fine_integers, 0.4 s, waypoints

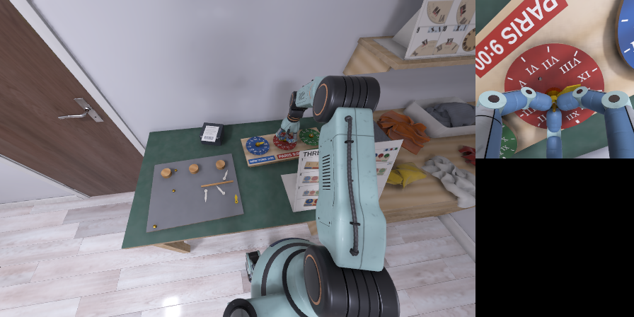R 593 -140 58, 0 0 -100, 88 48 0, 8, tips 0 -13 131, 11 5 131, -10 5 131. Base. Head -7 56. Camera 38 201 734, 56 -7 -83, -13 -99 0
59276,-14032,5845,16008,27013,73,844,0,-1290,13120,1093,548,13139,-1038,504,13149,0,0,0,-1281,9728

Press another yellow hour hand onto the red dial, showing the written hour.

59313,-14029,4868,16039,27070,31,0,0,-1046,13048,833,354,13052,-647,403,13017,14,0,1,-1283,9727
